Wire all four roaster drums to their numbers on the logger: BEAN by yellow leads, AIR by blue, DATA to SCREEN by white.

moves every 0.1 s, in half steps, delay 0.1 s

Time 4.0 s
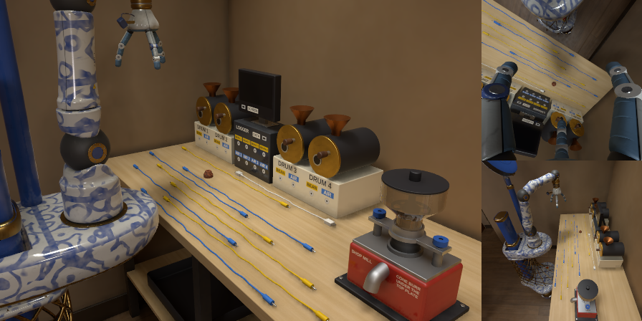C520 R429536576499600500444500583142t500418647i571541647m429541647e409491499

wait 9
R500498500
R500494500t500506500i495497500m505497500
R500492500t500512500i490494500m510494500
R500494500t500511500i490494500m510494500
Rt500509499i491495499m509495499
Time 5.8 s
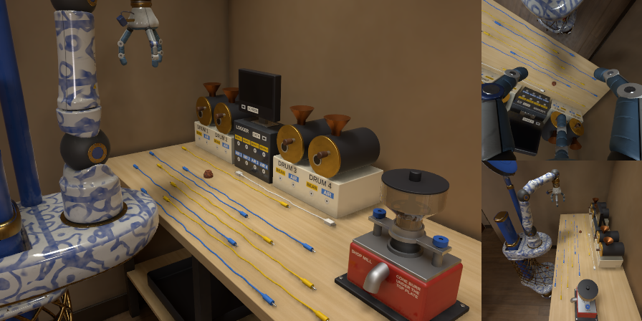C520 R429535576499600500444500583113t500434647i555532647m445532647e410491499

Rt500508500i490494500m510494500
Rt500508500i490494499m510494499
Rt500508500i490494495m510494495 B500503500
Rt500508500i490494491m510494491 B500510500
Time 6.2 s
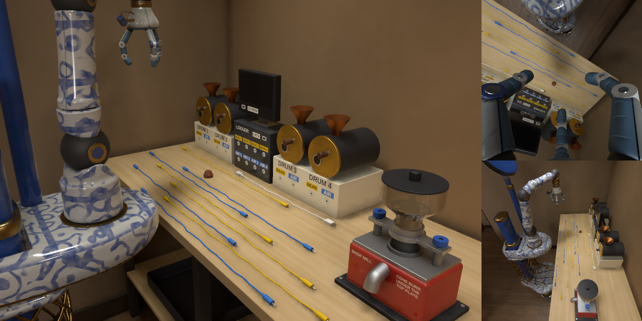C520 R429535576499600500444500583085t500444647i541524647m459524647e410491499

Rt500508500i489494487m511494487 B500519500
Rt500511496i490494491m510494491 B501528500
Rt500512492i491495495m509495495 B501535500
Rt500512488i491495498m509495498 B501540500
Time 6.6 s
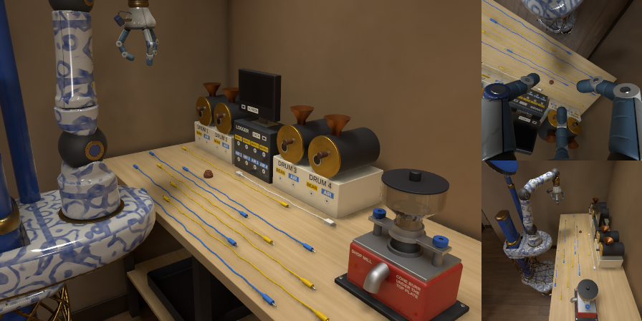C520 R425534582499600500444499583057t500455646i528516634m472516634e405491505

Rt500511490i495497499m505497499 B501543500
Rt500510494i495497500m505497500 B501544500
Rt500508497i496498500m504498500 B500542500
Rt500506499 B500538500
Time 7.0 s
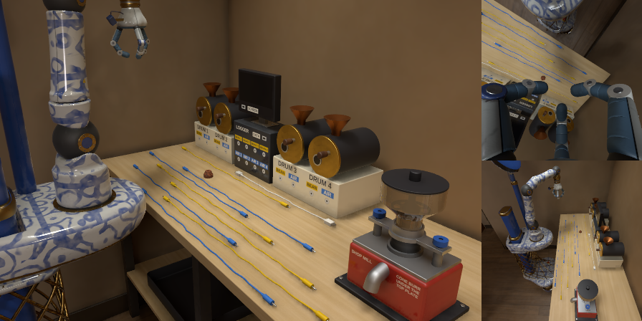C520 R415535598499600500444500583035t500470634i520512633m480512633e395491521

Rt500505500 B501533500
Rt500504500i499499500m501499500 B501525500
Rt500503499i497498498m503498498 B500517500
Rt500501500i500499500m500499500
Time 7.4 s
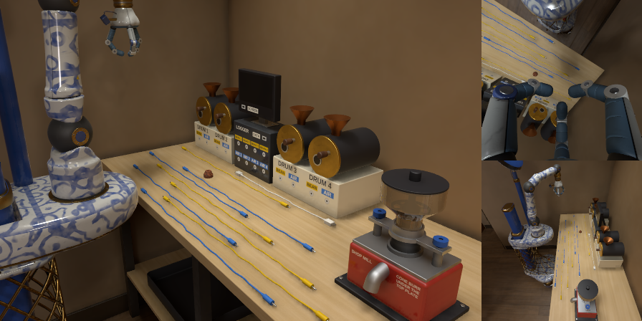C520 R407535610499600500444500583025t500477633i517510633m483510633e388491533

Rt500503498i495497497m505497497
Rt500510495i488493492m512493492
Rt500501500i499500500m501500500
Rt500499502i505503503m495503503
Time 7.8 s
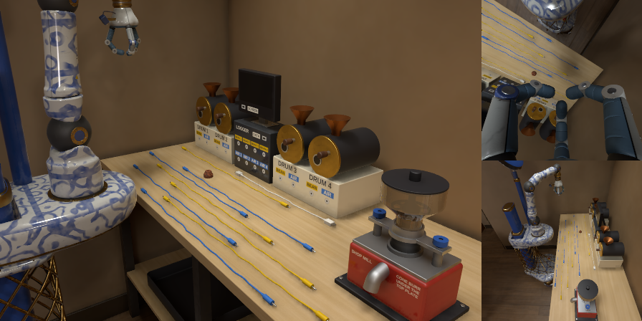C520 R406535611499600500444500583019t500480631i514508631m486508631e386491534

hold
hold
hold
hold
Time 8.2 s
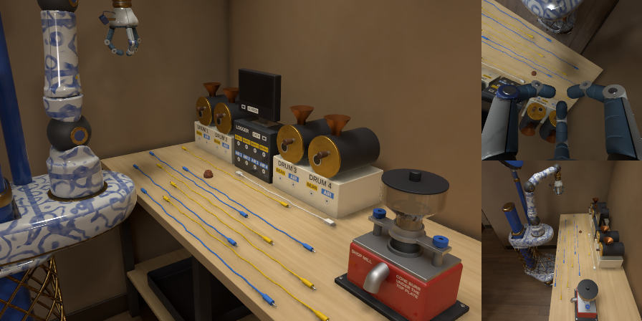C520 R406535611499600500444500583021t500481632i516509632m484509632e386491534

R500504500
R500512500e500512500
R500522500e500524500
R500530500e500534500
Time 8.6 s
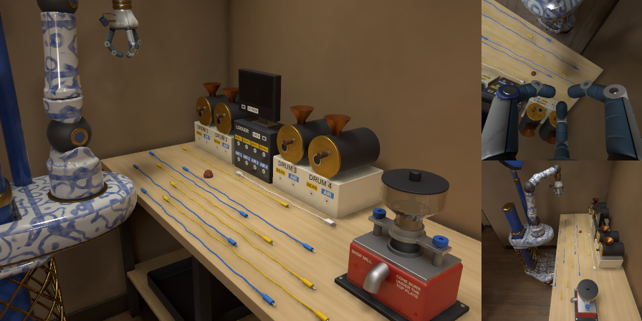C520 R406537611499600500444500583022t500481632i516509632m484509632e386492534

R500538500e500538500
R501544498e498540499
R501550498e499540497
R500546500e500540500
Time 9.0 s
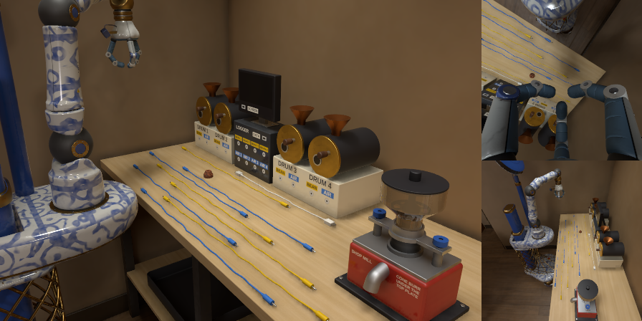C520 R406546611499600500444500583022t500481632i516509632m484509632e386500534

R500538500e500540500
R500538500e500540500
R500540500e500540500
R500540500e500540500
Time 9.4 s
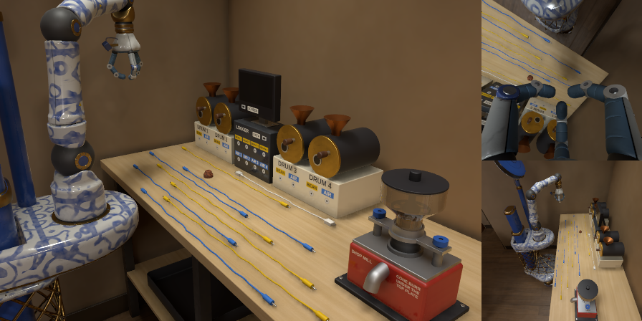C520 R406554611499600500444500583022t500481632i516509632m484509632e386508534

R500540500e500540500
R500538500e500540500
R500538500e500540500
R500540500e500540500
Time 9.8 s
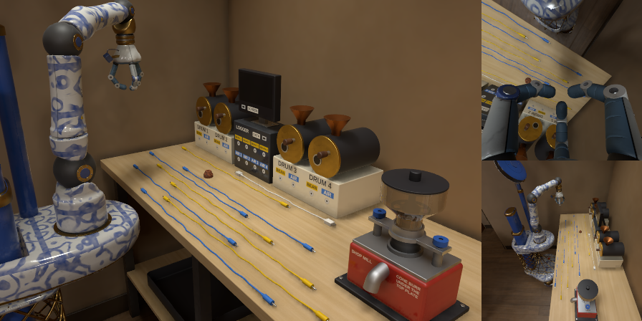C520 R406564611499600500444500583022t500481632i516509632m484509632e386517534

R500540500e500540500
R500538500e500540500
R501538498e500540500
R500540500e500540500
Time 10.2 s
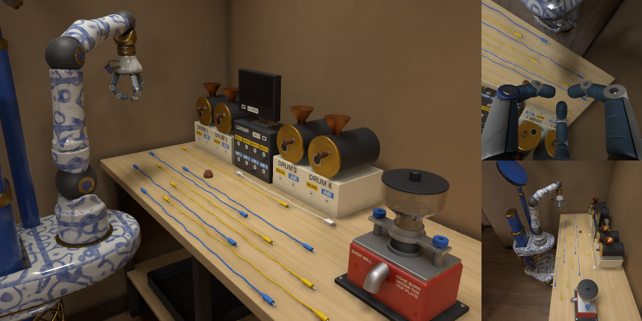C520 R406573611499600500444500583022t500481632i516509632m484509632e386526534

R500538500e500540500
R502538501e500540500
R500538500e500540500
R500540500e500540500
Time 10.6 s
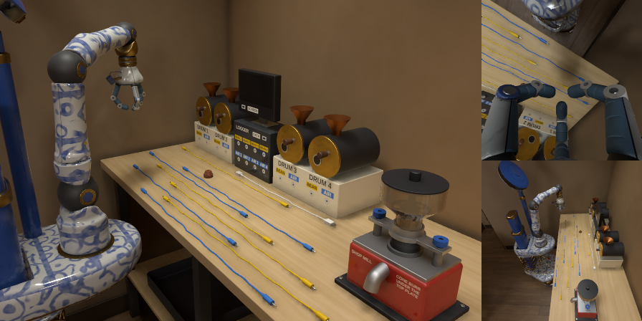C520 R406580611499600500444500583022t500481632i516509632m484509632e386535534

R500538500e500540500
R501540498e500542500
R500542500e500542500
R500540500e500542500
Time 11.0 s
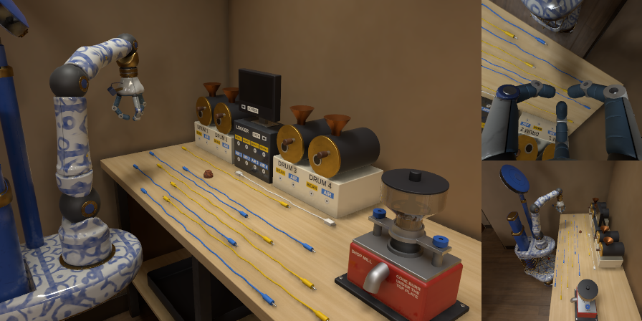C520 R406590611499600500444500583022t500481632i516509632m484509632e386544534

R500534500e502542501
R500524500e503538503
R500516500e501524503
hold
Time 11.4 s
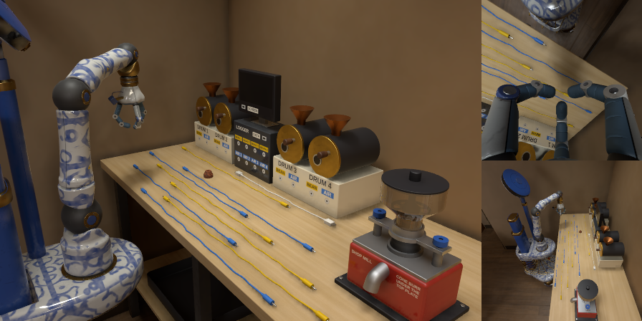C520 R406597611499600500444500583022t500481632i516509632m484509632e386553534

hold
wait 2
E500499
E496490
E492478
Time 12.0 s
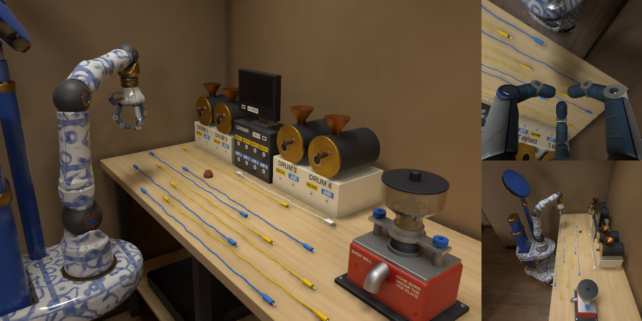C520 R406597611499600500444500583022t500481632i516509632m484509632e386554534

E491474
hold
hold
hold
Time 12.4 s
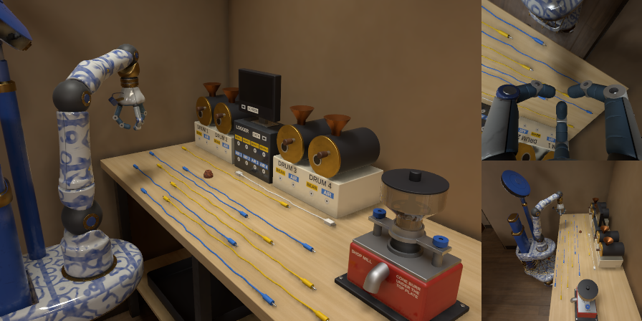C520 R406597611499600500444500583022t500481632i516509632m484509632e386554534

hold
hold
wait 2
R520508499502502501500t500496500i504502500m496502500
R540516501504508502500
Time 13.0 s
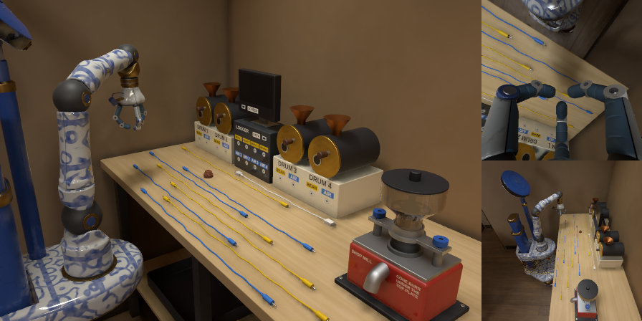C520 R406597611499600500444499583022t500481632i516509632m484509632e386554534

R558522500508520501500i503502500m497502500
R571524501513532501500
R584528500516540502500
R595532500519546506500
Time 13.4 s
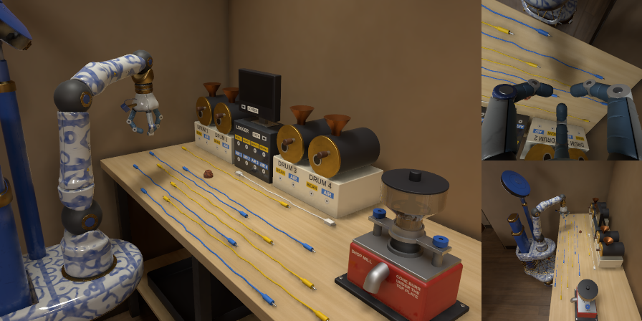C520 R418602612499600506456494590030t500477632i520511632m480511632e387554534

R602532499521550506500
R605532497520550508500
R607530496521552511500
R607530496521552513500
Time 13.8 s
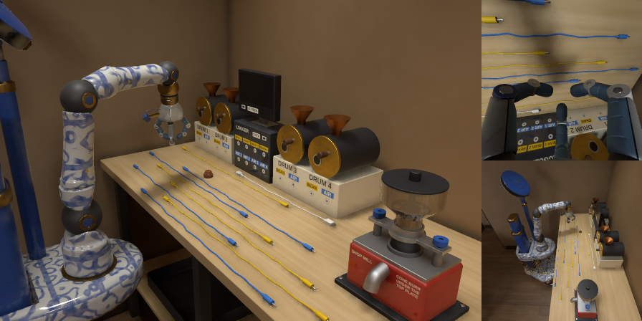C520 R443610612498597523497477597030t500477632i520512632m480512632e391554534

R607530496520550515500
R609530497521550517500
R607530496523548518500
R604532499522546520500
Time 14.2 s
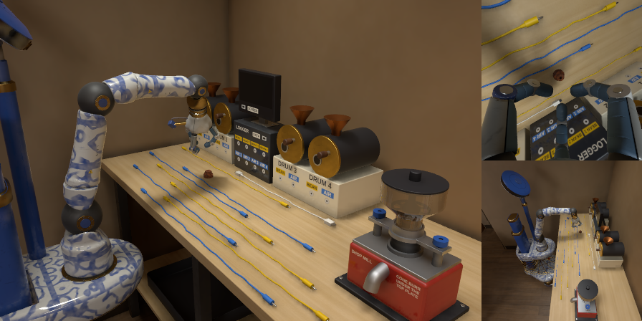C520 R466616611497592538536465587030t500477632i520512632m480512632e402556537

R603536501521546522500
R600538504521544524500
R586540505519540523500
R575544507517536522500
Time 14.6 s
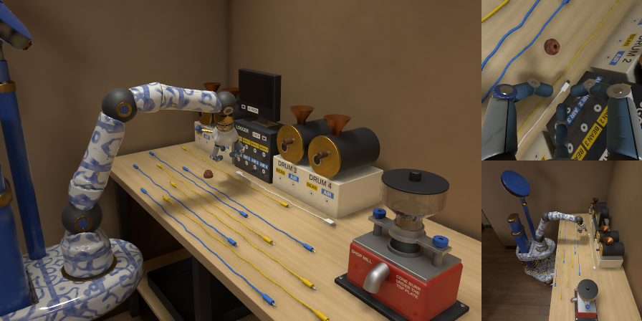C520 R488624612497585552568463563030t500477632i520512632m480512632e416561541

R558546511514530519500
R544546514513524516500
R525538512509514510500
R513530512503506503500
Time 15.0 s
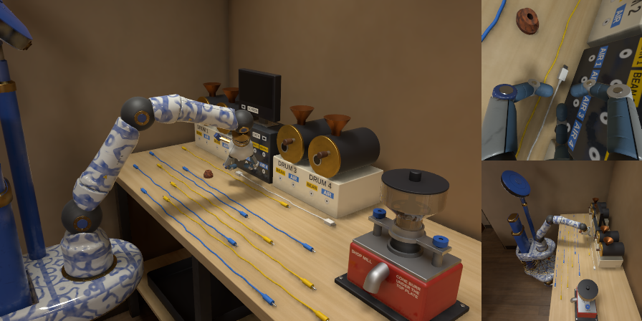C520 R500634614497579561584469544030t500477632i520512632m480512632e428567543

R503518508
R501506503
hold
R499500502
hold
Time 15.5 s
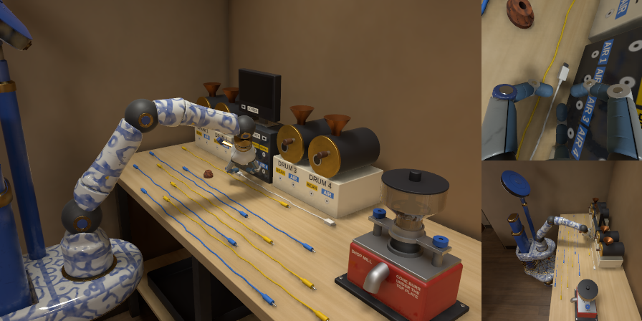C520 R501637615497579561585469543030t500477632i520512632m480512632e430569543

R500500500
hold
hold
R498510516
R496520535500498500500
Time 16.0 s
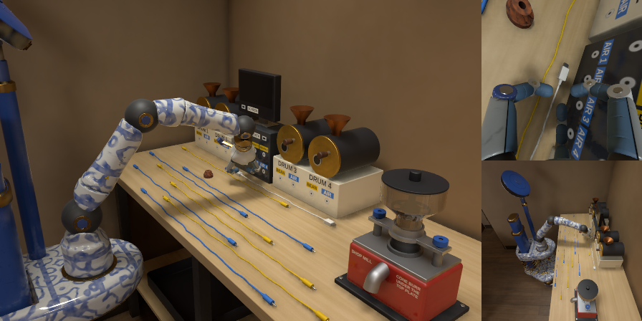C520 R501637616498579561585469543030t500477632i520512632m480512632e430569544

R497528540
R495530533500498500500
R495528522
R500522511
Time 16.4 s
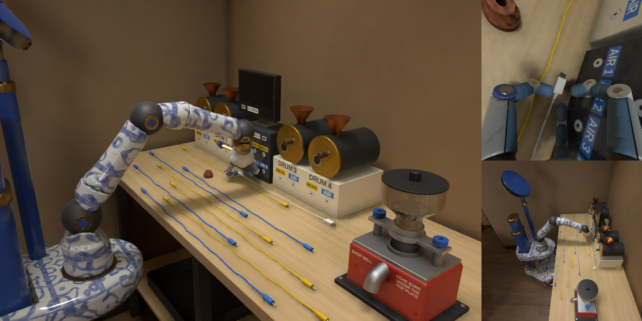C520 R500644624496579561584470544030t500477632i520512632m480512632e433571547

R500512504
hold
hold
Rt500500501
